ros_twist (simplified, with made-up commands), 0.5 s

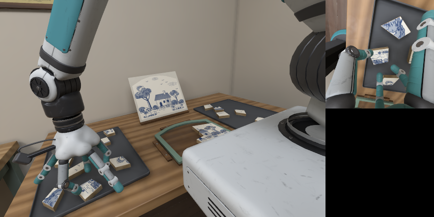R 376 382 51, 0 0 -100, 80 -60 0, 61, tips 0 -38 147, 113 -37 129, 23 31 147, -23 31 147, -113 -37 129. Base. Camera -8 317 341, 86 -38 -34, -43 -90 -9

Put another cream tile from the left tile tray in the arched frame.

twist: {linear: {x: -0.003, y: 0.009, z: -0.008}, angular: {x: 0.00, y: 0.01, z: -0.01}}
gripper: {position: 0.061}
thumb: {thumb_x: 0.000, thumb_y: 0.000, thumb_z: 0.000}
index: {index_x: 0.000, index_y: 0.000, index_z: 0.000}
middle: {middle_x: 0.000, middle_y: 0.000, middle_z: 0.000}
ring: {ring_x: 0.000, ring_y: 0.000, ring_z: 0.000}
little: {little_x: 0.000, little_y: 0.000, little_z: 0.000}
cmd_vel: {linear: {x: 0.000, y: 0.000}, angular: {z: 0.000}}
